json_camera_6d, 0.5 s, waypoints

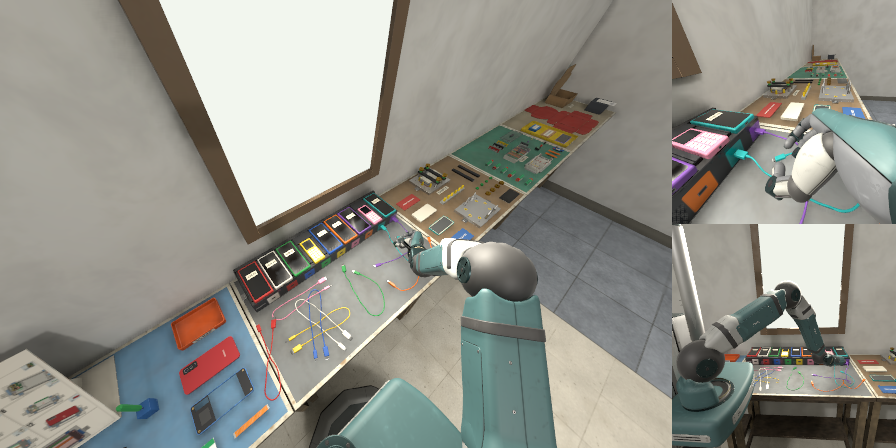R 265 59 925, -44 0 90, 78 -49 38, 15, tips 17 26 107, 17 68 108, 7 43 74. Base. Head 52 50. Camera 825, 0 -64 -77
{"arm": {"position": [0.265, 0.059, 0.925], "rotation": [-0.446, -0.869, -0.214, 0.781, -0.495, 0.380], "gripper": 0.015, "thumb": [0.017, 0.026, 0.107], "index": [0.017, 0.068, 0.108], "middle": [0.007, 0.043, 0.074]}, "base": [0.000, 0.000, 0.000], "head": [0.908, 0.873]}

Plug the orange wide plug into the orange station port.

{"arm": {"position": [0.220, 0.165, 0.849], "rotation": [-0.493, -0.847, -0.198, 0.741, -0.528, 0.414], "gripper": 0.015, "thumb": [0.017, 0.026, 0.107], "index": [0.017, 0.068, 0.108], "middle": [0.007, 0.043, 0.075]}, "base": [0.000, 0.000, 0.000], "head": [0.908, 0.873]}
